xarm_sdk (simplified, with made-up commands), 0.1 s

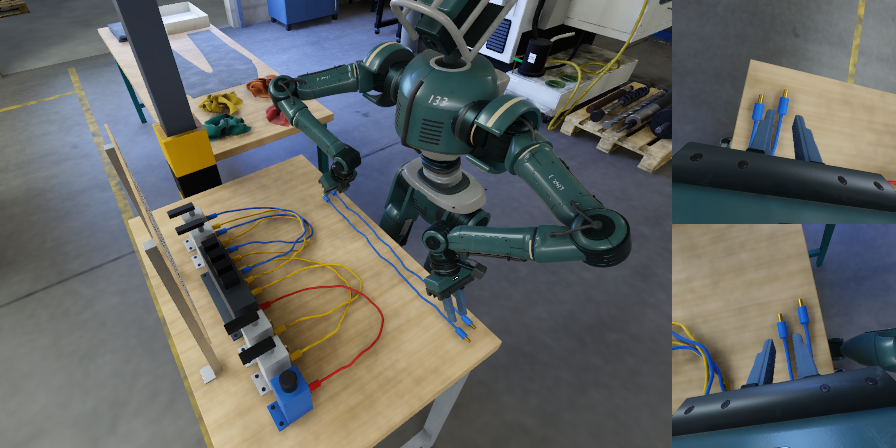R 281 -192 63, -2 -50 -87, -100 -1 2, 25. L 286 380 62, 1 50 -87, 100 -1 0, 25. Base. Camera 796 648 870, -38 -60 -70, -83 55 -2
right.set_servo_cartesian([281.4, -191.7, 63.3, 178.7, -29.9, -89.0])
right.set_gripper_position(190)
left.set_servo_cartesian([286.0, 379.8, 62.0, 179.7, -30.1, 89.6])
left.set_gripper_position(190)
base.move(0.0, 0.0, 0.0)

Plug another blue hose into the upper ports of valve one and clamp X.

right.set_servo_cartesian([282.4, -193.7, 58.3, 178.7, -29.9, -89.0])
left.set_servo_cartesian([286.0, 381.8, 58.0, 179.7, -30.1, 89.6])
base.move(-0.1, 0.0, 0.0)
